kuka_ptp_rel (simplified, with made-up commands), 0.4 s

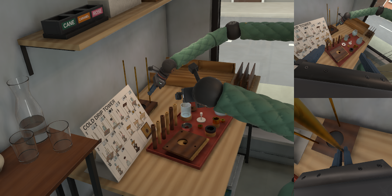R joints 87 30 -101 73 -114 45 -140, 1071 -129 99, 59 17 -79, 28 -96 0, 8. L joints 94 78 -80 95 142 -69 -60, 764 486 432, 25 -83 -50, -96 -29 0, 110. Torso joints 682. Camera 710 1385 927, 21 -85 -49, -98 -20 -9

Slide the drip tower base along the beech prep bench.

R: PTP_REL {A1 -0.05, A2 -0.40, A3 0.11, A4 -0.68, A5 0.28, A6 -0.06, A7 -0.39}
R: GRIP(0.5)
L: PTP_REL {A1 0.03, A2 0.05, A3 0.01, A4 0.10, A5 -0.02, A6 0.03, A7 0.06}
